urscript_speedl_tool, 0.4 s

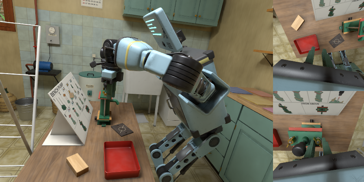R -156 323 974, 0 100 0, -38 0 92, 24. L -86 265 685, -1 100 1, 27 -1 96, 25. Base. Camera 537, 4 32 95, 99 -11 0

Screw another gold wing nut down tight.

speedl(in_tool([0.001, -0.002, 0.000, 0.00, 0.00, -0.18]), a=5) # right
rq_move(255) # right
speedl(in_tool([0.000, 0.000, 0.000, 0.00, 0.00, 0.00]), a=5) # left
rq_move(198) # left
set_base([0.000, 0.000, 0.000])
